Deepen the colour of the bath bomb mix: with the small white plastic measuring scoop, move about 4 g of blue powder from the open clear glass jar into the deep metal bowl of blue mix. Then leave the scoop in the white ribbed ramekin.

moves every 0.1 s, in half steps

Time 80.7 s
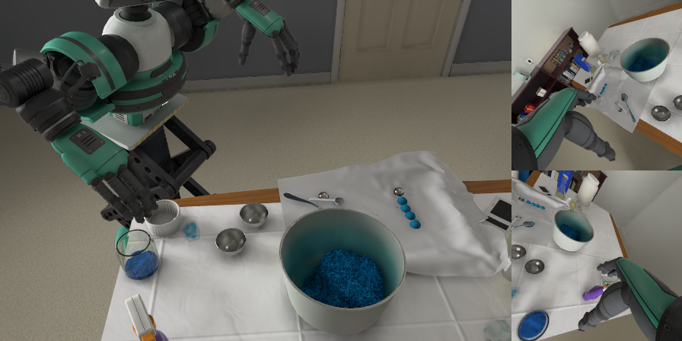C541 R439613367501600499589499454096t515488623i521606624m504606625r487607622l472604602e341571412 L501600453501600499411501546096t515512623i521394624m504394625r487393622l472396602e511570542

hold
Lm500502500
Li498500500m500519499r500511501l500502501
Li496500500m500544485r500542494l502524507
Li495500500m502556462r502564467l506554496
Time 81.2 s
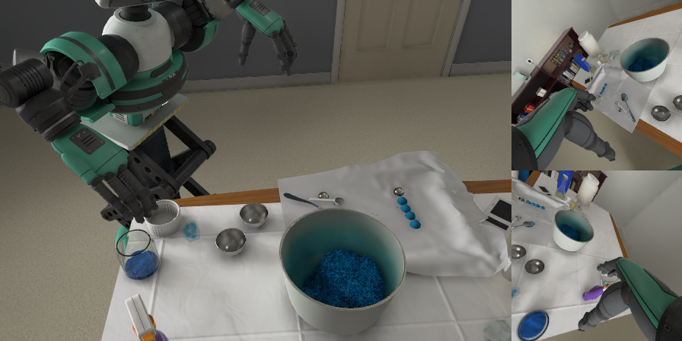C541 R439613367501600499589499454096t515488623i521606624m504606625r487607622l472604602e341571412 L501600453501600500411501546087t515512623i518395624m504426618r487421621l473409608e511570542

Lm502543456r503552448l507562468
Li498500500m502519468r502525453l504539454
Ll501512464
Lm500501494l500500483
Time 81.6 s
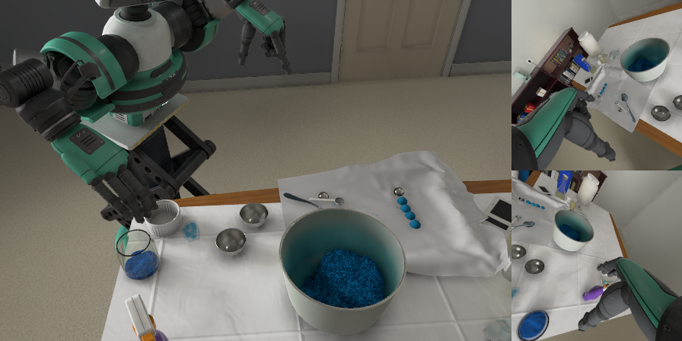C541 R439613367501600499589499454096t515488623i521606624m504606625r487607622l472604602e341571412 L501600453501600500411501546072t515512623i516395624m506456579r490460568l478461564e511570542

Lm500500495r500499497
Rm500498500 Lr500500498
Ri498500500m500481499r500489501l500498501 Lr500500499l501500498
Ri496500500m500456485r500458494l502476507
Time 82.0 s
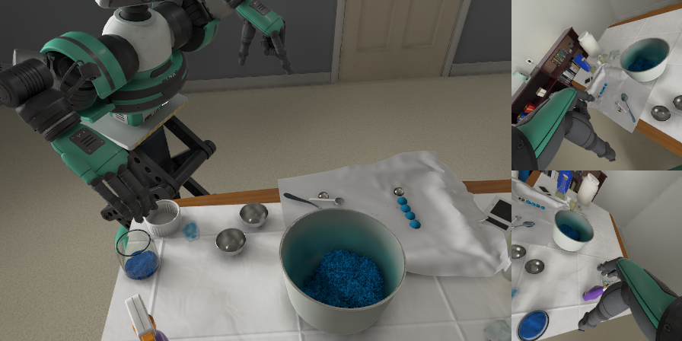C541 R439613367501600499589499454096t515488623i520606624m504595625r487600622l472603603e341571412 L501600453501600500411501546072t515512623i516395624m506456574r490460566l478462560e511570542

Ri495500500m502444462r502436467l506446496
Rm502457456r503448447l507438468
Ri498500500m502481468r502475456l504461454
Rr501496478l502488462
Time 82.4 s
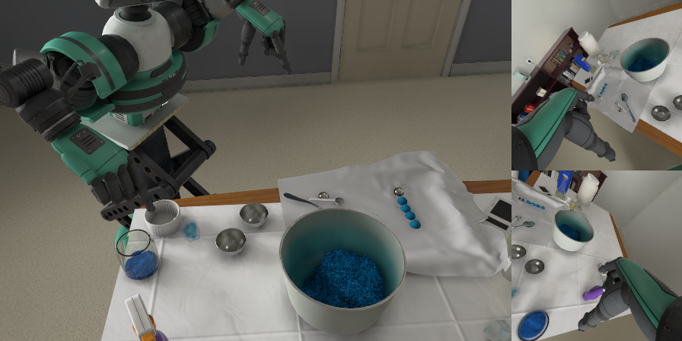C541 R439613367501600499589499454071t515488623i516604624m506544580r490540572l478538570e341571412 L501600453501600500411501546072t515512623i516395624m506456574r490460566l479461560e511570542

Rm500499494
Ri499499500m500500495r500501495l501500494
R504500502499500498500t500506501i499494501 L503506498500504500500t500494501i500505501
R512502504498498494500t500511501i500489501 L509514496500508500500t500489501i500511501
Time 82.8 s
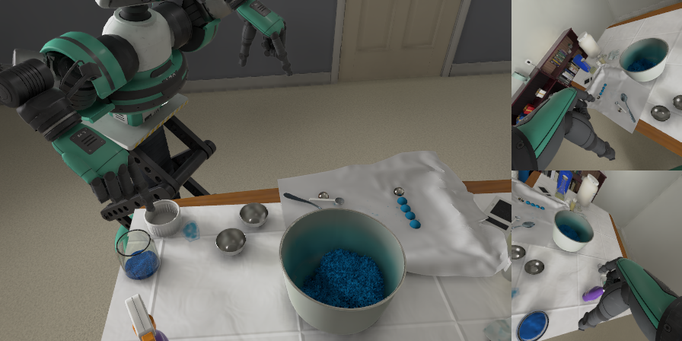C541 R440613367502600499589498454067t515491624i515601625m506544575r490540567l479539560e341571412 L502601452501600500412501547067t515509624i516398625m506456574r490460566l479461560e511570542

R523506507494496487500t500512501i500486501 L519528493499516503500t500488501i500511501
R535512511491494479500t500513500i500487500 L529544486498526504500t500487500i500513500
R547514515491492475500t500513500i500487500 L537556483498532504500t500487500i500513500
R553514516489492472500t500513500i500488500 L540562484499534503500t500487500i500513500
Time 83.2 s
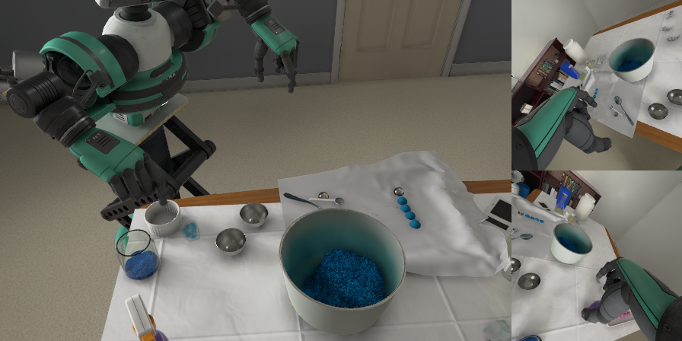C541 R449616369517598493589482459042t515507624i515584625m506544574r490540567l479539560e340573411 L508610449498600499423499564042t515493624i516415625m506456574r490460566l479461560e515578545

R553516516488492470500t500514500i500487500 L541562483498536504500t500486500i500513500
R553516516488492470500t500512500i500488500 L540562481497536502500t500488500i500512500e511544521
R550516515489492472500t500510500i500495500 L537558483497534502500t500490500i500512500
R546516513490492473500t500507500i500495500 L535554485498532504500t500492500i500511500
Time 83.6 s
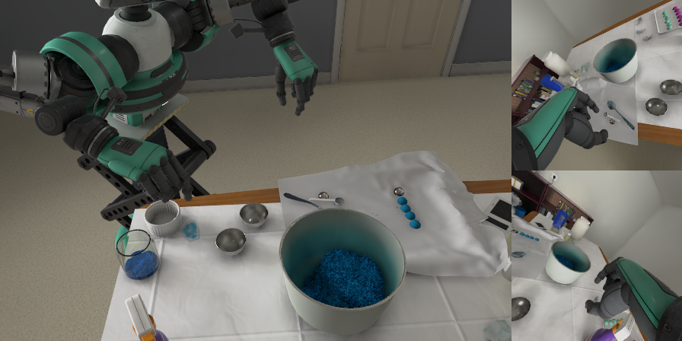C541 R461619372538591486585460467022t515521624i515573625m506543574r490540567l479539560e342573409 L517624446496600499442498581021t515479624i516429625m506456574r490460566l479461560e518588549

R545516514491492475500t500503499i500493499r500500499e512516474 L535554485498532504500t500491500i500506500
R545518519491490475500t500498500i500499500 L539558482498532504500t500492500i499504500
R543514520490486473500t500501500i500498500 L538560481498534504500t500497500i499503500
R538514526492480477500t501515497i502487497m500500498r500500498l500501498 L539560480497536502500i500501500
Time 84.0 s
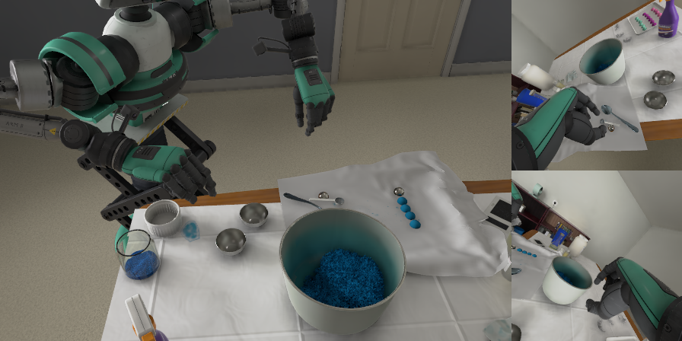C541 R471622376556582485579442477019t515523624i515569625m506543574r490540566l479539559e343584401 L525636442493600500464498593011t515472624i515435625m506457574r490460566l479461560e519597549

R529514531495476482500t500502500i499500500m501500500r500500501l500501500 L540562481497536502500t500492498i501510498m500500499r500499498l500499499
R521516536500474486500i499503501m500500501r500500501l500500501 L541562483498536504500t500499500i500501500m501500500r500499500l500499500
R518516539501472487500m500500501r500500501 L541562483498536504500t501493498i501507498m500500499r500500499l500500499e499536469
R517516537501470487500t500497501 L540562481497536502500t500502501i499496501m500500501r500500501l500500501
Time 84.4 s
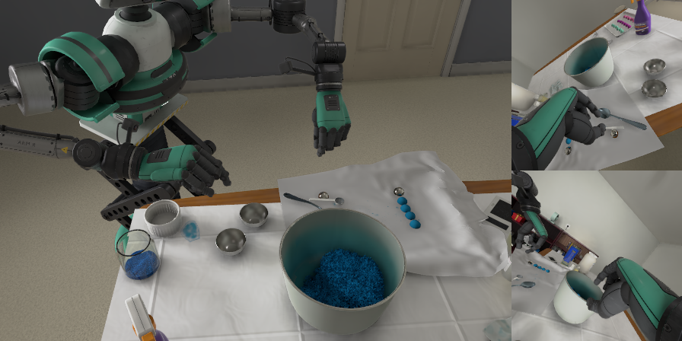C541 R476625384566575497575434493017t515524624i515569626m506544574r490540566l479539560e345589397 L534650438490599501490498599004t516467623i516440624m506457574r490460565l478461559e520606544

R518516536500470486500 L539560480497536502500
R518516539500470486500 L540562481498536501500
R517514537501472487500 L539562482498534501500
R517514537501470487500 L531564485497530502500
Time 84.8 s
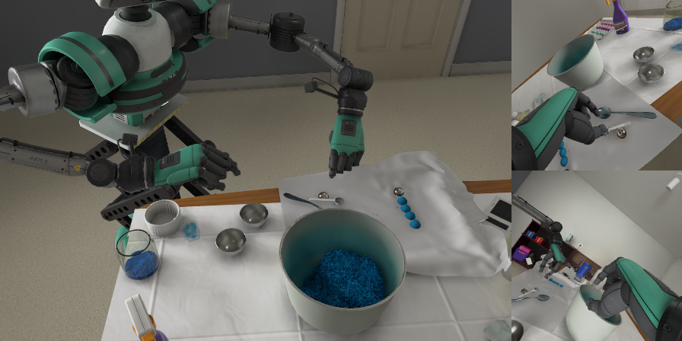C541 R481628393572568512568427509018t515524625i515569626m506544574r490540566l479539560e350590392 L542663434488599503516499599008t515470625i515437625m506456575r490460566l478461560e517615533

R517514537501470487500 L524564489498522501500
R515514535501472487500 L514566496500512500500
R515512531502476489500 L506558498
R511510524502484492500 L503542501
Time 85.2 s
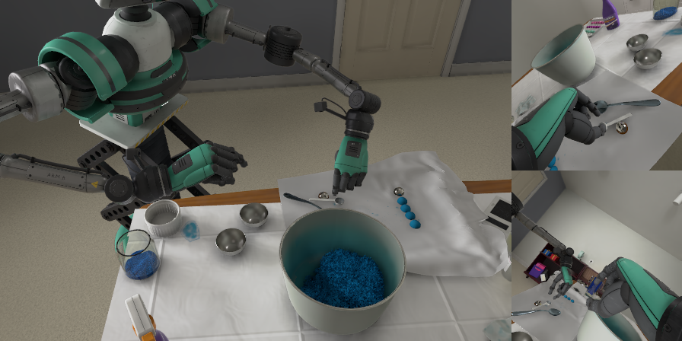C541 R484631400574562527558421521018t515524625i515569626m506544574r490540566l479539560e357595386 L544677433488599503524500597008t515470625i515437625m506456575r490460566l478461560e514621524

R507504515500490496500 L500526500499500498500
L498512501
hold
hold
R500500500
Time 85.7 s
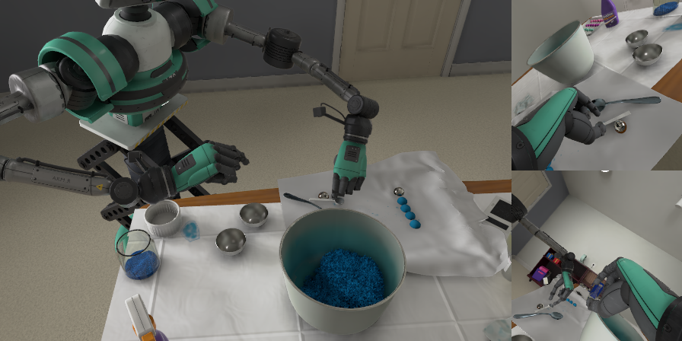C541 R485631401574561529556421523018t515524625i515569626m506544574r490540566l479539560e358596385 L544679433488599503524500597008t515470625i515437625m506456575r490460566l478461560e513623523

hold
L500500500
L500504500
L498508501
L497508502500502500500
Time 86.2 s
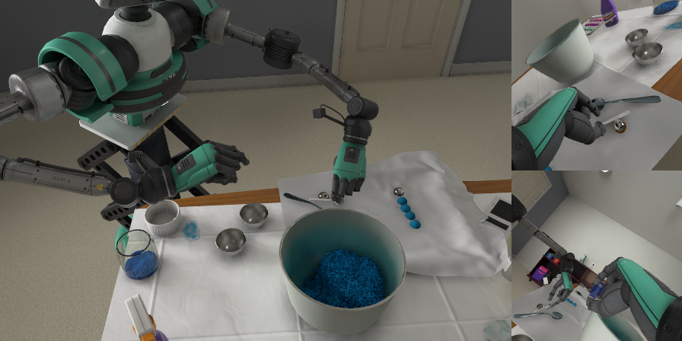C541 R485631401574561529556421523018t515524625i515569626m506544574r490540566l479539560e358596385 L544680433488599503524500597008t515470625i515437625m506456575r490460566l478461560e513624523

L497508502
L497508499e499496498
L497510499
L498508501
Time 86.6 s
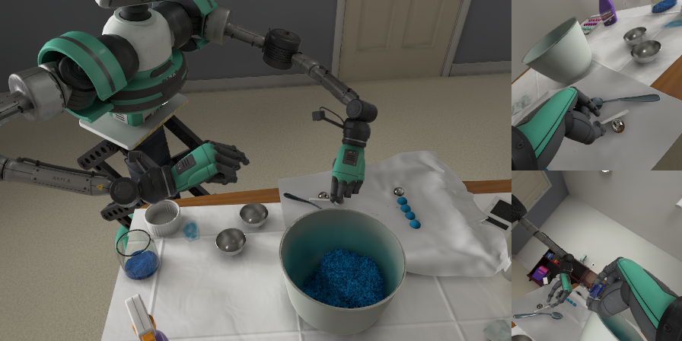C541 R485631401574561529556421523018t515524625i515569626m506544574r490540566l479539560e358596385 L543682433488599503525500597008t515470625i515437625m506456575r490460566l478461560e513623523

L498510501
L500508500
L500508500
L500508500
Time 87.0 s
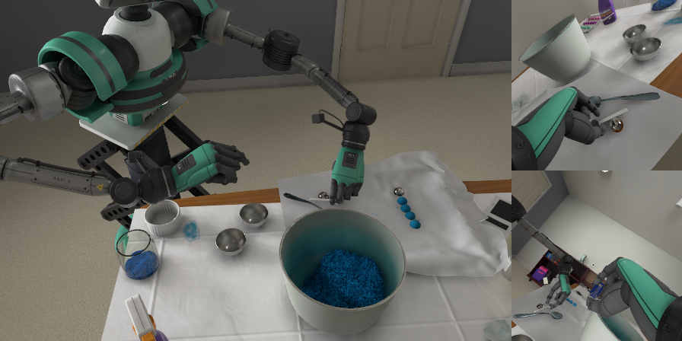C541 R485631401574561529556421523018t515524625i515569626m506544574r490540566l479539560e358596385 L544684433488599503525500597008t515470625i515437625m506456575r490460566l478461560e513624523

L500508500
L500510500
L500510500
L498508501
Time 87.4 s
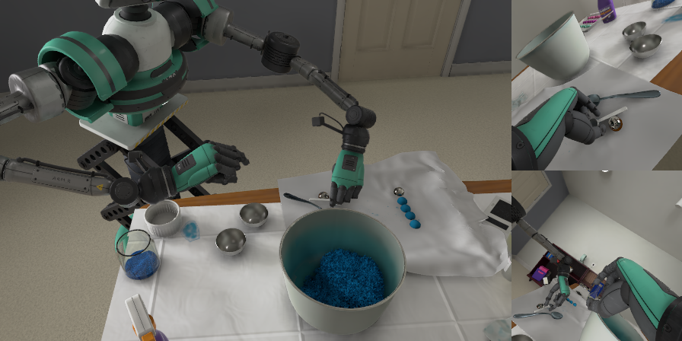C541 R485631401574561529556421523018t515524625i515569626m506544574r490540566l479539560e358596385 L544686433488599503525500597008t515470625i515437625m506456575r490460566l478461560e512625522

L498508501
L500508500
L500498500
hold
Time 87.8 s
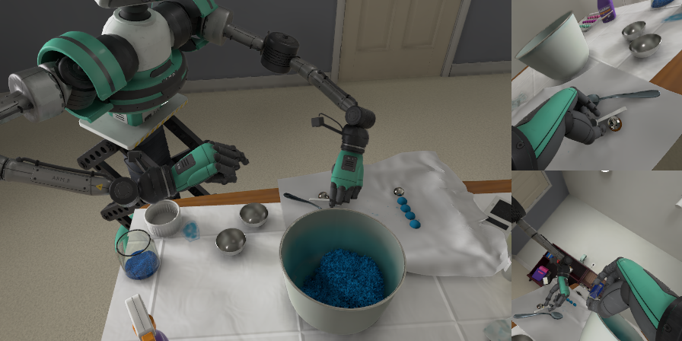C541 R485631401574561529556421523018t515524625i515569626m506544574r490540566l479539560e358596385 L543687433488599503525500597008t515470625i515437625m506456575r490460566l478461560e512626522

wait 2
L498500501
hold
Lt500495500i501505500
L499498498t500494500
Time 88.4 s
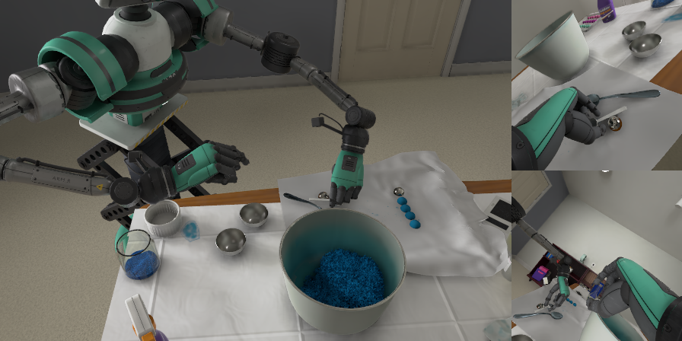C541 R485631401574561529556421523018t515524625i515569626m506544574r490540566l479539560e358596385 L544687433488599503525500597008t515469625i515437626m506456575r490460566l478461560e512626522

Lt500494500i501505500
L497498499t500495500i501505500
L497498499t500495500i500505500
Lt500495500i500505500
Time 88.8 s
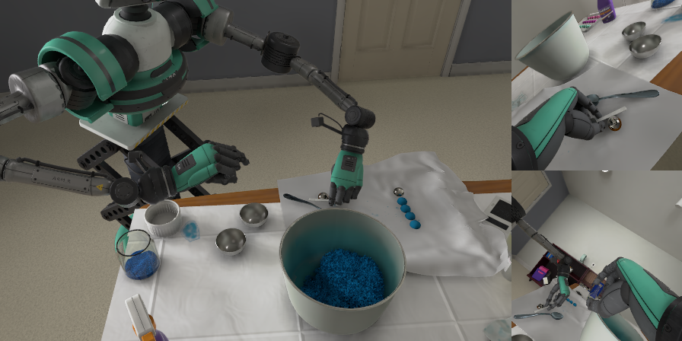C541 R485631401574561529556421523018t515524625i515569626m506544574r490540566l479539560e358596385 L543686433488599503525500597000t515463625i516443626m506456575r490460566l478461560e512626522

Lt500498499i500502499
Lt500494497i501506497m500500498r500500499l501500499
L500498500t501490496i502510496m500500497r500500497l501500497
L500496500t501488496i502511496m500500497
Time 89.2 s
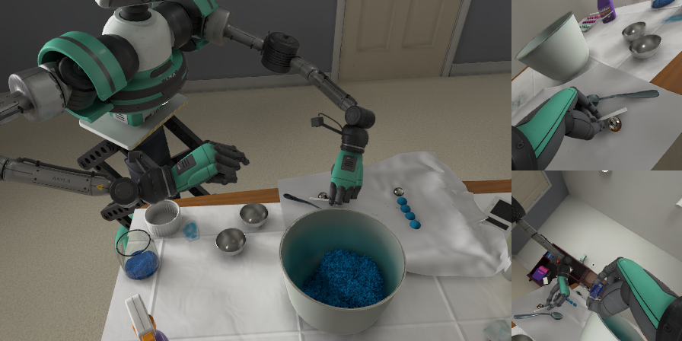C541 R485631401574561529556421523018t515524625i515569626m506544574r490540566l479539560e358596385 L543686433488599503525500597000t515462624i516445625m506456573r490460565l479461559e512626522

L500490500m500500497r500500497
L500478500m500500497r500500497l501500498
L497466499m500500497l501499498
L493456497499496506500m500500497r500500497l501499498
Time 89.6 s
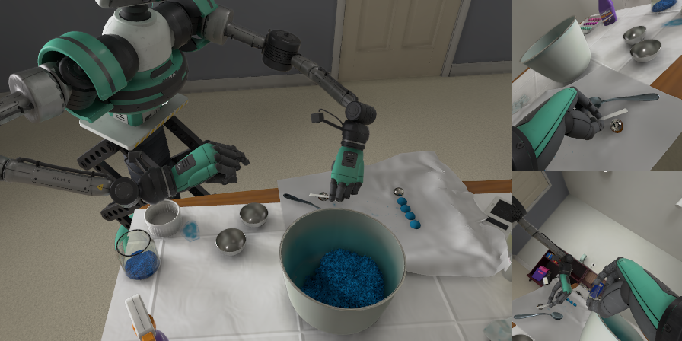C541 R485631401574561529556421523018t515524625i515569626m506544574r490540566l479539560e358596385 L543682432488599503525500597000t515461624i516445625m506456569r490460562l479460556e513624523

L487456491499490513500m500500497r500500497l500500498
L478460484499484520500
L470464479499480524500m500500497r500499497l500500498
L466466477498476527500
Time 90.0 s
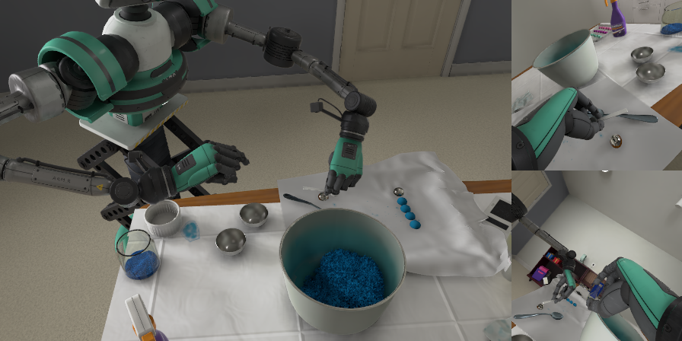C541 R485631401574561529556421523018t515524625i515569626m506544574r490540566l479539560e358596385 L538673429475597500514504599000t515461624i516445625m506456566r490460559l479460553e514623524

L463468476497474528500
L463470476497476528500m500499498r500499498l500499499e503502515
L464470478497476528500e505500516
L464470478497476528500e504504517
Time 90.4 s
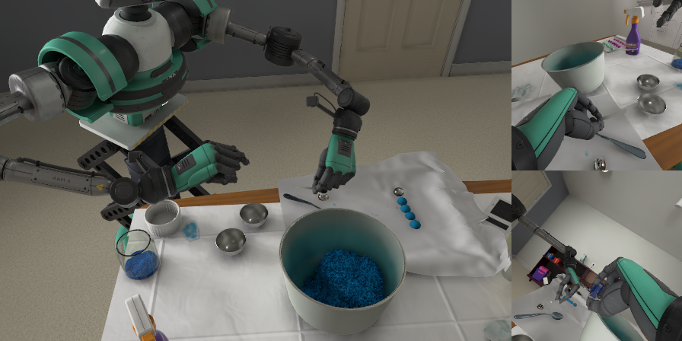C541 R485631401574561529556421523018t515524625i515569626m506544574r490540566l479539560e358596385 L529667424456590492494507600000t515461624i517445625m506455564r490458556l478459552e514623527

R501500502 L464470478497476528500t502490496m500500499r499498499l500499499e501506516
R507504503 L464470478497474528500
R513510506 L463470476497474528500
R523520509 L462472477497476528500
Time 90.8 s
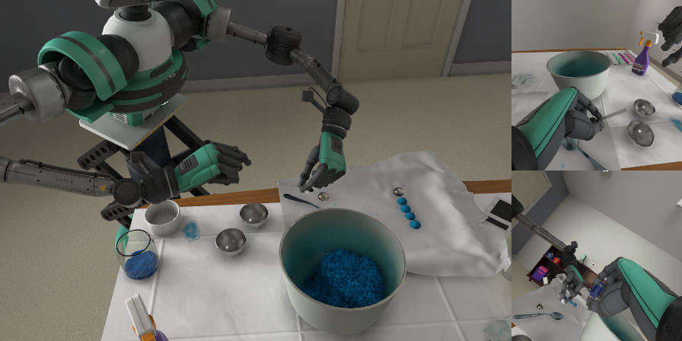C541 R486632402574561529556421523018t515524625i515569626m506544574r490540566l479539560e360597384 L521660418441578480474506596000t515461624i517445625m506455563r490457556l478458551e515624530

R529526512 L463472479497476528500
R533530514 L464472478497476528500
R534530516 L469474482496480524500
R533528514 L477482486497486518500
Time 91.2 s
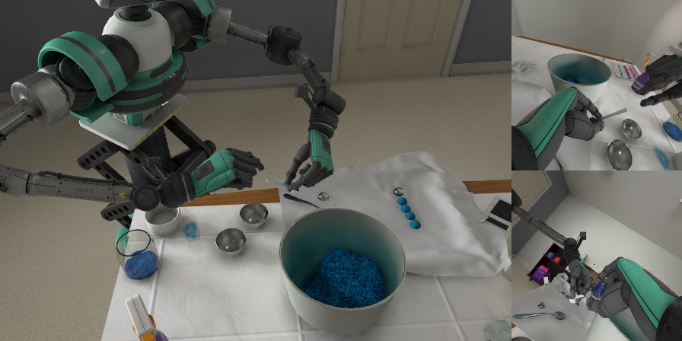C541 R493639405574561529556421523018t515524625i515569626m506544574r490540566l479539560e366604381 L513653413432565467458502591000t515461624i517445625m506455563r490457556l478458551e515625533

R529524512 L486488493498490511500
R523518509
R513510506 L497498499
R504504502
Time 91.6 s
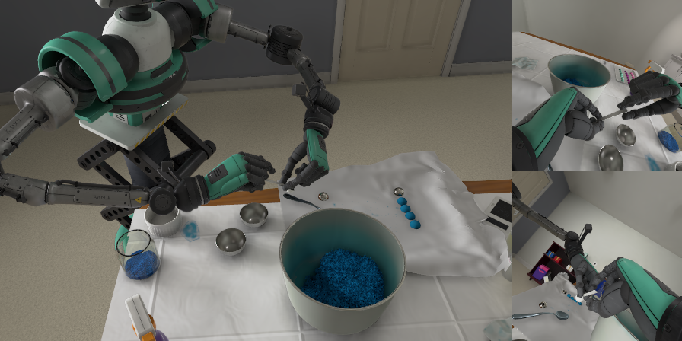C541 R498643407574561529556421523018t515524625i515569626m506544574r490540566l479539560e371609379 L511652412430561463454500589000t515461624i517445625m506455563r490457556l478458551e515625534

hold
hold
hold
R503500498t500506500i500494500
R506502494i500493500
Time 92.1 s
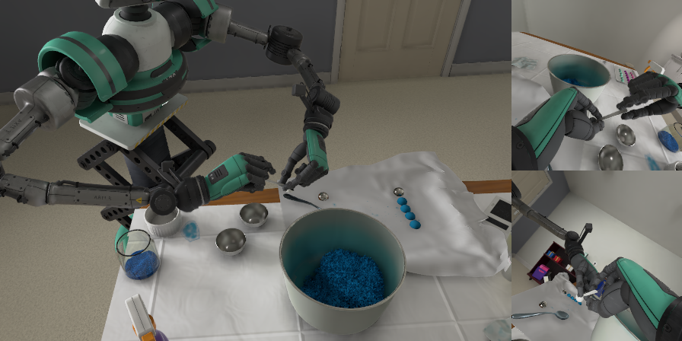C541 R498643407574561529557421523016t515525625i515569626m506543574r490540566l479539560e371610379 L511652412430561463454500589000t515461624i517445625m506455563r490457556l478458551e515625534

R506502494t500506500i500493500
Rt500505500i501493500
R502500499t500504500i501493500
Rt500505500i501493500
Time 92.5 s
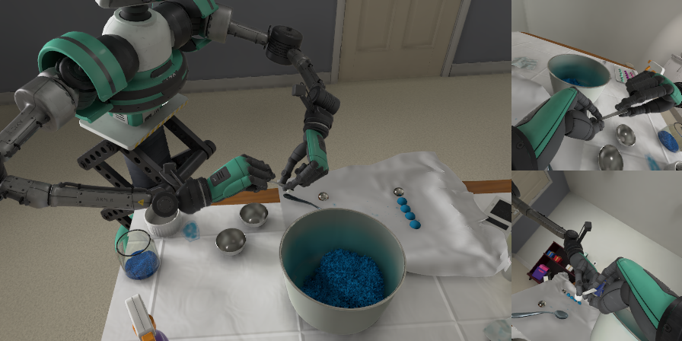C541 R499643406574561529556421523004t515532625i516559626m506543574r490540566l479539560e372610379 L511652412430561463454500589000t515461624i517445625m506455563r490457556l478458551e515625534

Rt500505500i501493500
Rt500505500i501493499
Rt500505500
Rt500505500
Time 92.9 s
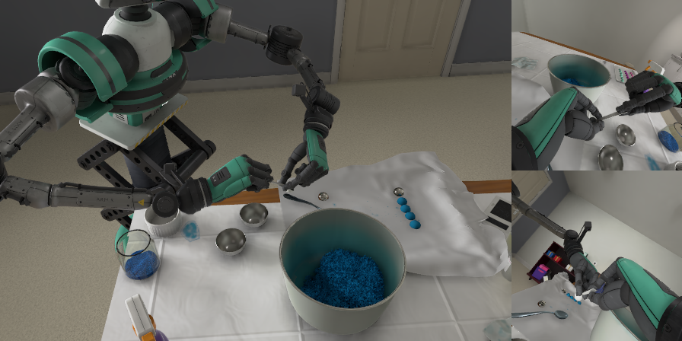C541 R499643406574561529556421523000t515537625i517552626m506543574r490540566l479539560e372610379 L511652412430561463454500589000t515461624i517445625m506455563r490457556l478458551e515625534

Rt500503499i500497499
Rt500506497i501493497m500500499r500500498l500500499
Rt501510496i502488496m500500497r500500497l501500497
Rt501511496i502488496
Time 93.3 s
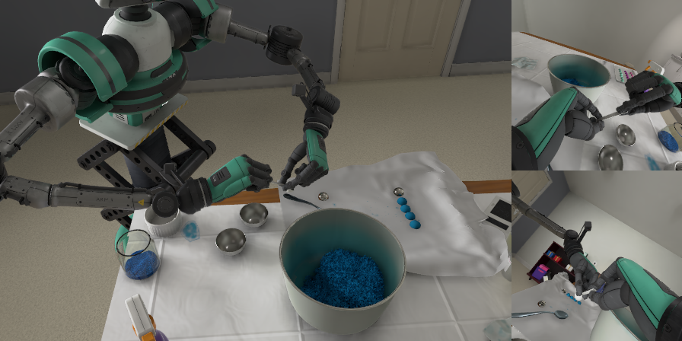C541 R499643406574561529556421523000t515539624i517551625m506543573r490540565l479539559e372610379 L511652412430561463454500589000t515461624i517445625m506455563r490457556l478458551e515625534

Rm500500497r500500497l501501497
Rt501511496m500500497r500500497l501500497
Rm500500497 Lt501494499i501506498
Rt502512496m500500497r500500497l500500498 Lt501498500i500502499
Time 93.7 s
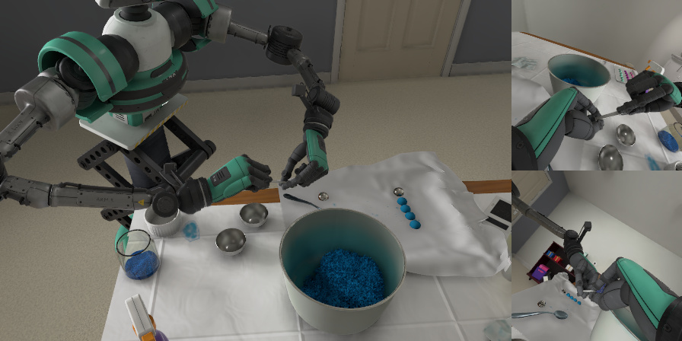C541 R499643406574561529556421523000t515538624i517550625m506544569r490540561l479539555e372610379 L511652412430561463454500589000t516458623i517448624m506455563r490457556l478458551e515625534

Rt502515495i502488495m500500497l500500498 Lt501499500i500501500m500500501r500500501l500500501
Rt503518494i503485494m500500497r500501497l500500498 Lt500499500i500501500m500500501r500500501l500500501
Rt503518493m500500497l500501498 Lt500500499i500501500m500500499r500500499l500500499
Ri503484493m500500497r500501498 Lt500501499i500500499m500500499r500500499l500500499
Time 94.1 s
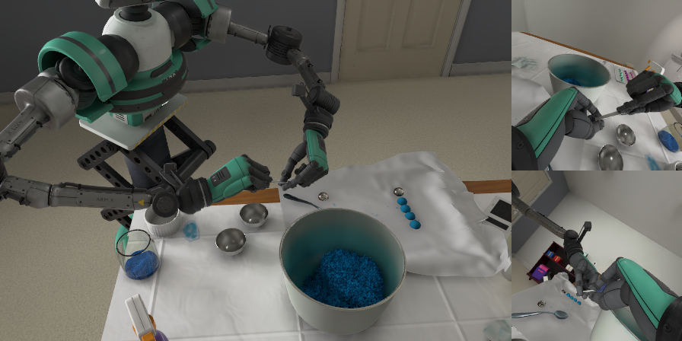C541 R499643406574561529556421523000t515538624i517549625m506544565r490541558l479540553e372610379 L511652412430561463454500589000t516460624i517446625m506455563r490457556l478458552e515625534

Rm500501498r500501498l500501499 Lt500501499i500499499
Lt500502500i500498500
Lt500506500i499493500m500500502r500501502l501500501
Rm500501499r499501499l500501499 Lt500515501i499485501r500501504l501502503
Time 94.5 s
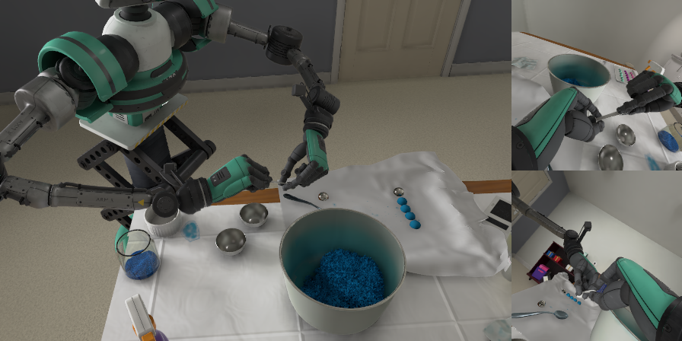C541 R499643406574561529556421523000t515539624i517550625m506544563r490541557l478541552e372610379 L511652412430561463454500589000t515463623i516444625m507455563r490457556l477458551e515625534

Lt500517501i499481500m500501507l501502506
Lt500512501i499488501m500501504r500502506l500501503
Lm500501508r500500504l501502503
Lr500500504l501501503
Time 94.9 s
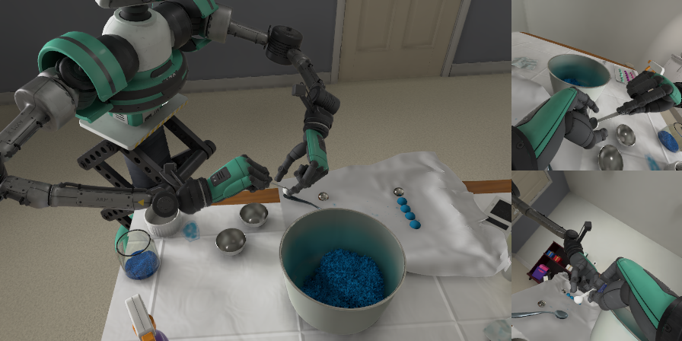C541 R499643406574561529557421523000t515539624i517550625m506545563r490542556l478542551e372610379 L511652412430561463454500589022t515478624i515427625m507456569r490459562l478460556e515625534

Lm500500505r500500502l501501504
Lr500500502l501500502
L501498502l500500502
L507494503r500500501
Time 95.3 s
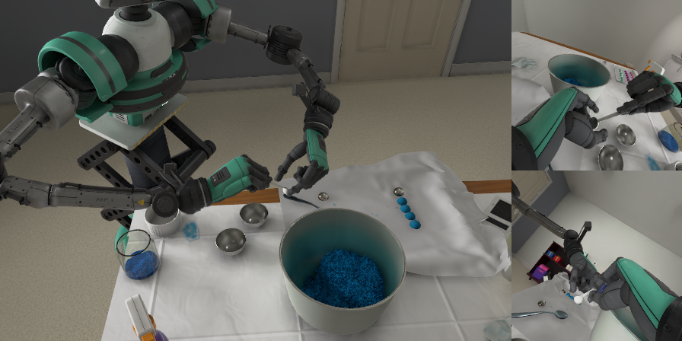C541 R499643406574561529557421523000t515539624i517550625m506545563r490542556l478542551e372610379 L511652412430561463454500589022t515479624i515427626m507457574r490459565l479461559e515625534

L514488507r500501501
L524478515e505484508
R497500499 L532470524r500501501
R492498498499500503500 L533472543
